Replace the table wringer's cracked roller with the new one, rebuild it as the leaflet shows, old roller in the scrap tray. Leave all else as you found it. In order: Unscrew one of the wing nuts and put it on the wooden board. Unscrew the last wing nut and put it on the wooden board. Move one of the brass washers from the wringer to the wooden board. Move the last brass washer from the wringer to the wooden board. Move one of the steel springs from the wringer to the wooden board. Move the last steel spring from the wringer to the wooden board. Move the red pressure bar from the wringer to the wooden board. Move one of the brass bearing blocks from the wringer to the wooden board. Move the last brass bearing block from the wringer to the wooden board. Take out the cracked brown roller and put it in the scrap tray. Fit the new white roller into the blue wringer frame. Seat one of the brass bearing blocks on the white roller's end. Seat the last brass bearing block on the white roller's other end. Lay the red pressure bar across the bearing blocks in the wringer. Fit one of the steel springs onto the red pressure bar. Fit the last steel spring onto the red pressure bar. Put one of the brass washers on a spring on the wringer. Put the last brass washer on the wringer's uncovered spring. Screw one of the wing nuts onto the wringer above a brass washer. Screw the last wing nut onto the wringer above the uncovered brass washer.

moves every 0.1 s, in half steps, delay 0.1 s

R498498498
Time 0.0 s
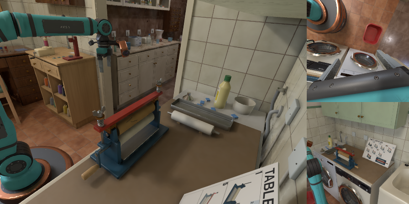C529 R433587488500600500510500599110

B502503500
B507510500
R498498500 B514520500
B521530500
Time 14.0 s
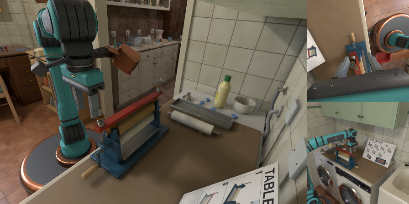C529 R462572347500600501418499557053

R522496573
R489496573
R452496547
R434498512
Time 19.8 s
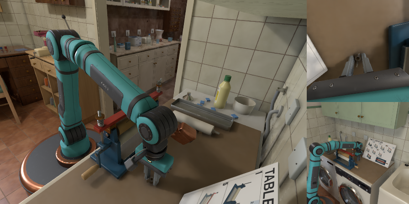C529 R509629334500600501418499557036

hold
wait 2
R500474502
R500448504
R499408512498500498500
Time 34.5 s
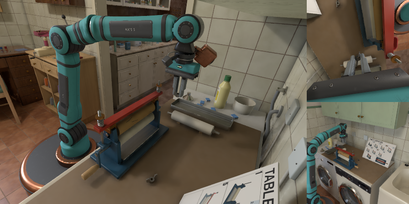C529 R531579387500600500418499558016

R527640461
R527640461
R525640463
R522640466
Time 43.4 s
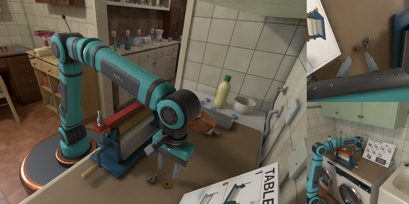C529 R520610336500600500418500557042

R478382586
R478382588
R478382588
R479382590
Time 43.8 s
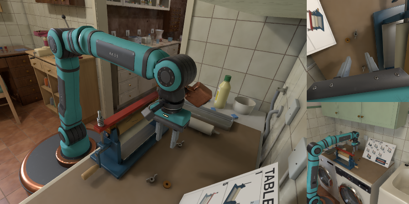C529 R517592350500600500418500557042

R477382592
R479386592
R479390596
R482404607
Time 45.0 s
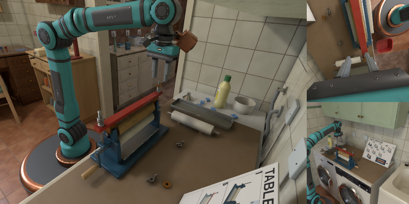C529 R512564405499600499418500557042

R499566556502500498500
R499568524
R499556508
R498530502
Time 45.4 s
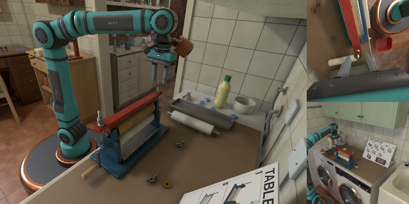C529 R512574412500600500418500557042

hold
hold
R498500502500500500460
R498500502500500500460
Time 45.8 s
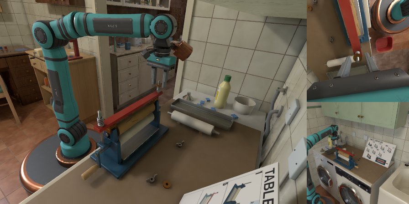C529 R512576412500600500418500557030

R498498502500500500470
hold
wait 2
R498478500
R498456500
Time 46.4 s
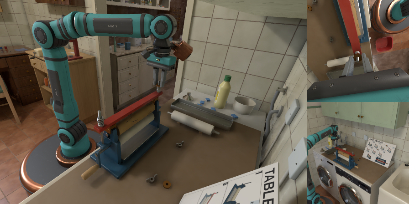C529 R512575412500600500418500557024

R503428492
R510414479
R530430447
R552458415
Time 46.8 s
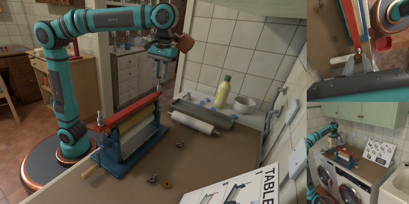C529 R514564409500600500418500557024

R569494391
R574524382
R569556391
R562584404
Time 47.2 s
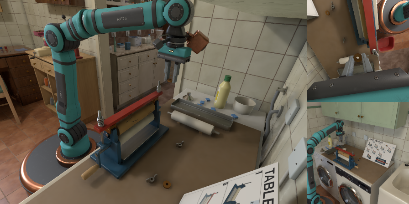C529 R525565392500600501418499557024

R556606420
R550618431
R548626437
R545628441
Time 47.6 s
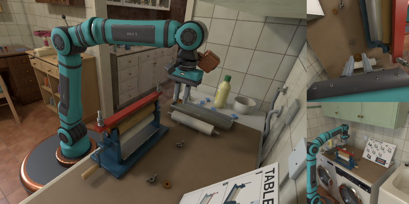C529 R534583380500600501418499557024

R547628443
R547628443
R544630447
R538630450
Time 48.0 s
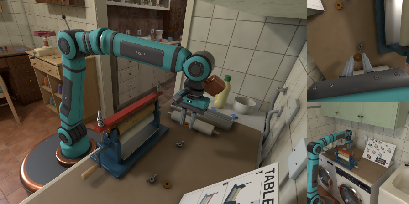C529 R542604371500600501418499557024

R528632465
R516628480
R507604493
R500574500
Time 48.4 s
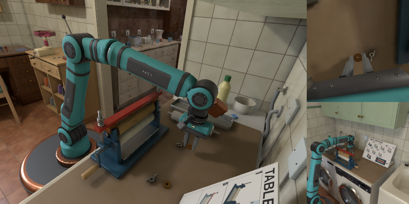C529 R546624366500600500418499557024

R498540502
R498518502498500500518
hold
hold
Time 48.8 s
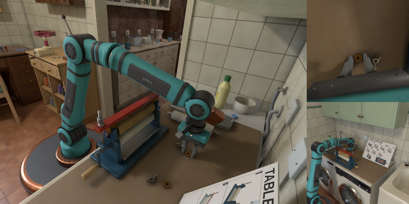C529 R545630366500600500418500557042

hold
hold
hold
R498476502
R496452502
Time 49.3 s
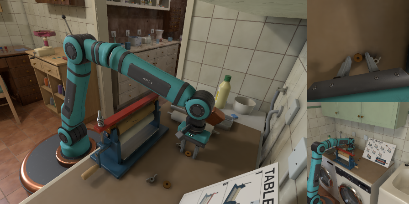C529 R546629366500600500418500557042

R488414501
R476386501500500498493
R454372499
R434370496
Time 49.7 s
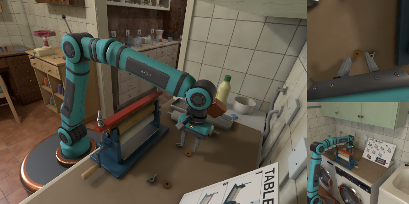C529 R542612366501600500418501557035

R416374494
R410378494
R408380493
R406378493500500502500
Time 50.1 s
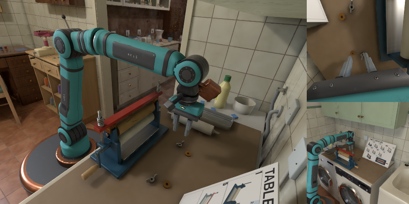C529 R530596364501600500418501557035

R406380493
R406380493
R402384491
R399390488
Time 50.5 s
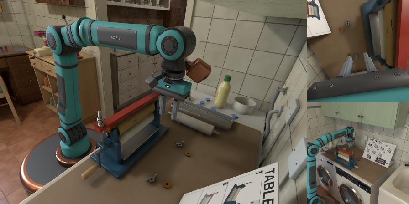C529 R514575362501600500418501557035

R387406481
R376424473
R367452464
R360472457
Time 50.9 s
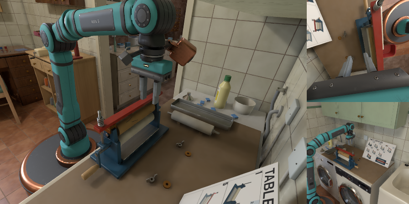C529 R497564358501600500418501557035

R358488453
R360498453
R372514457
R391534465
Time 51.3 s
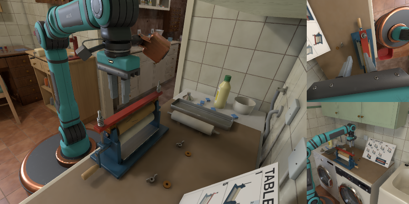C529 R476564351501600500418501557035

R426558477
R461574487
R484580496
R496570500
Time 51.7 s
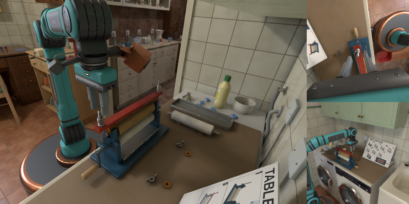C529 R467574347500600500418500557035

R498548502
hold
hold
R498500504500500500465
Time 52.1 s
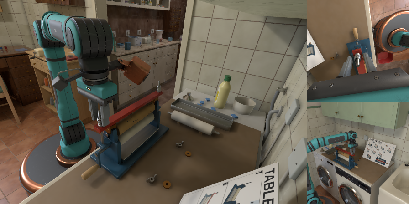C529 R467580347500600500418500557035

hold
hold
hold
hold
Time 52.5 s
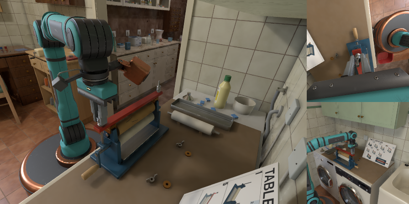C529 R467580347500600500418500557018

hold
R498476502
R498452502
R498424502
R502408502
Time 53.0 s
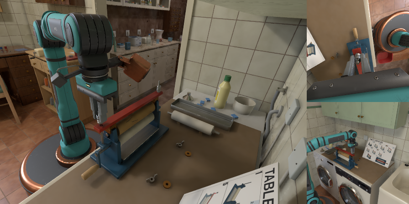C529 R467575347500600500418500557018

R516400502
R538404502
R576430503
R612462505
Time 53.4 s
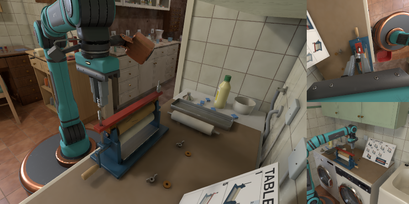C529 R472560347500600500418500557018

R636496504
R647522503
R637552500
R623578496
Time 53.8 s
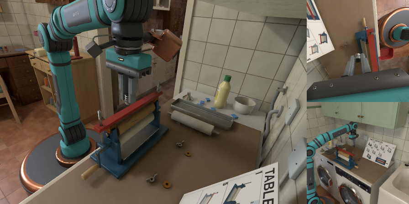C529 R494562347499600500418499557018

R606604492
R592620491
R584628490
R582630489
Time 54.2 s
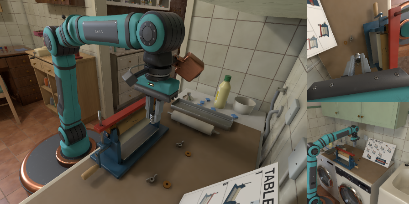C529 R509579346499600500418499557018

R582630489
R580630487
R576630489
R570632490
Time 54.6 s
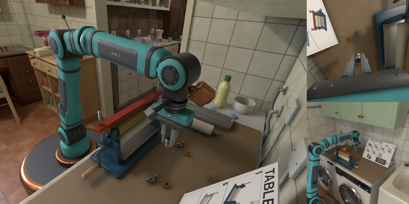C529 R522600344499600500418499557018

R551634494
R530632498
R512608499
R504578502
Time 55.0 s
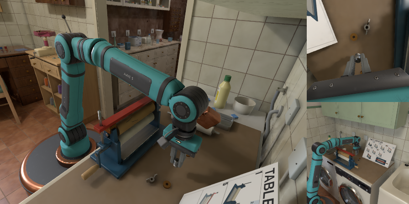C529 R529621343499600500418500557018

R500542502
R498518504500500498518
R498504502
hold
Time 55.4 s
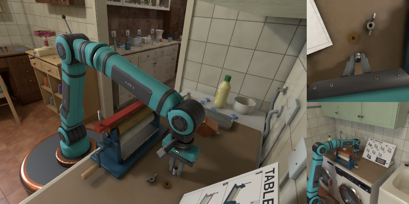C529 R529627343500600500418500557036

R498496502500500500500
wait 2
R500476502
R500450504
R497412512
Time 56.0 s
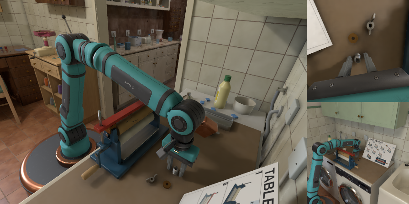C529 R529626343500600500418500557036

R491384523
R483370544
R474370563
R471374577
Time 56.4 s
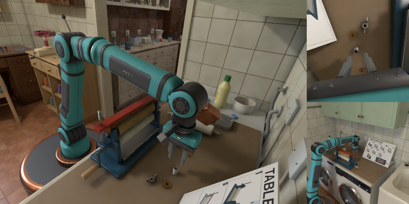C529 R528609347500600500418500557036

R466376583
R466376585
R466376587
R467378589
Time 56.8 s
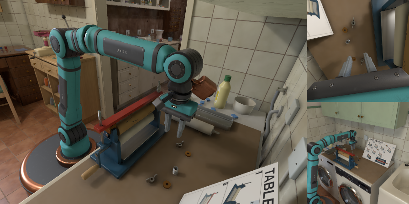C529 R523588361500600500418500557036

R467378591
R468388599
R469400607
R471424624
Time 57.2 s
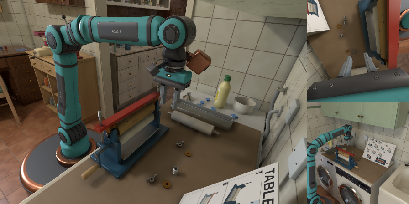C529 R518570376500600500418500557036

R474448636
R477470644
R481488647
R484508635
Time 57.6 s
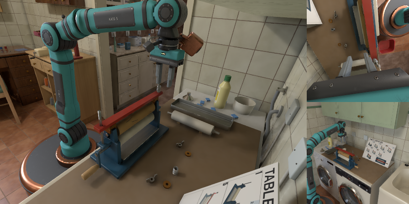C529 R514564394500600499418501557036

R486530617
R491556579
R493576543
R496580516
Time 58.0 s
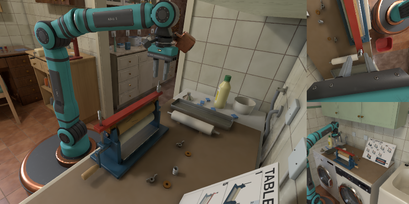C529 R512569411500600499418500557036

R498572504
R498548502
hold
hold
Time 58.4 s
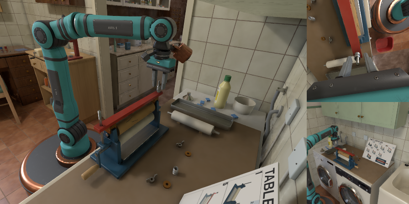C529 R512579412500600500418500557036

R498500500500500500465
hold
hold
hold
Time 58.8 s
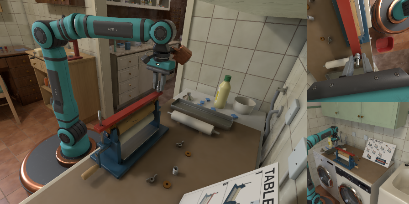C529 R512580412500600500418500557018

R498498502
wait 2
R498476502
R498454502
R498424500
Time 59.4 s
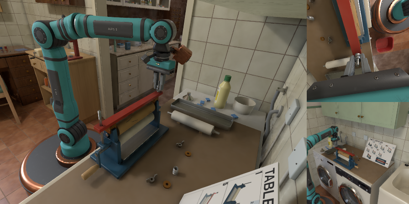C529 R512578412500600500418500557018

R498408498
R504400484
R510404463
R523430426
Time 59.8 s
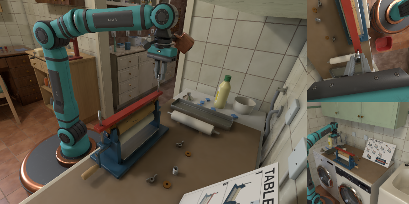C529 R513563410500600500418500557018

R533462391
R542496368
R545524360
R545552370
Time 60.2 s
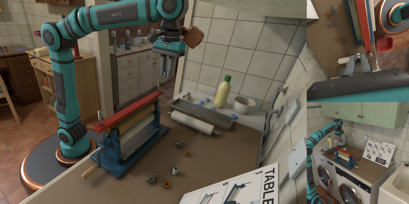C529 R519560392500600501418500557018

R544578384
R540604402
R538620416
R537628424
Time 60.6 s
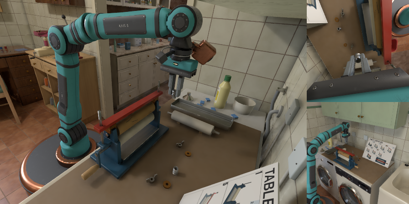C529 R526574375500600501418499557018

R537628428
R539630428
R538630430
R536630432
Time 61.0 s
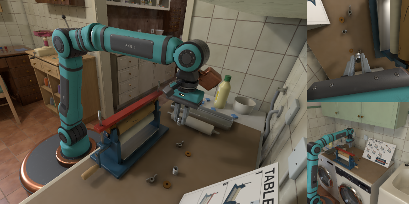C529 R533595364500600500418500557018

R531632437
R523634454
R513632473
R505608489
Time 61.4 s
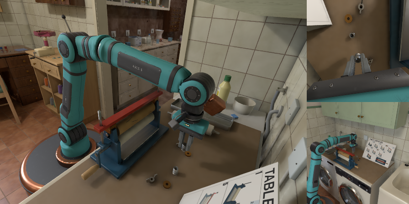C529 R537616355500600500418500557018

R500578498
R498542502
R498518502500500500518
R498504502
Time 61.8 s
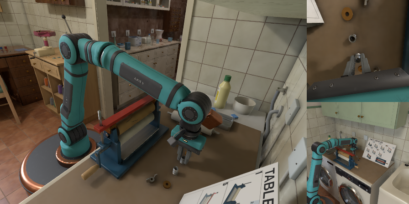C529 R538627355500600500418500557025

hold
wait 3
R498474502
R498450504
R489410509
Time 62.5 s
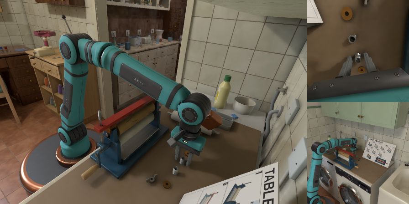C529 R538626355500600500418500557036

R476384515500500500510
R455368527
R435368537
R422374545
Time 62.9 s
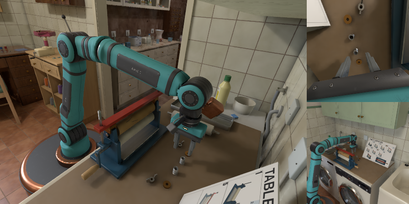C529 R534609357500600500418500557046

R418378549
R414380550500500500500
R411382552
R403392557
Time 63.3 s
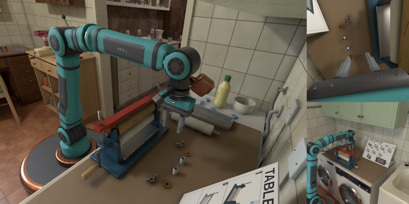C529 R521590364500600500418500557046

R392408562
R380434564
R374462566
R387500557
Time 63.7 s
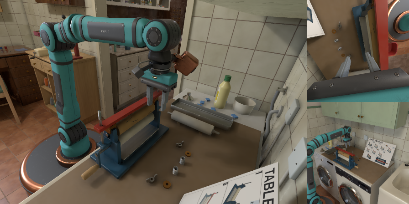C529 R504576373500600500418500557046

R408534548
R442556529
R470562517
R487544507
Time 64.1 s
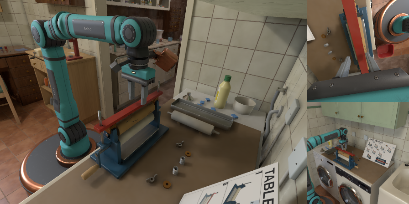C529 R490582380500600500418500557046

hold
hold
R498500502500500500460
R498498502500500500460
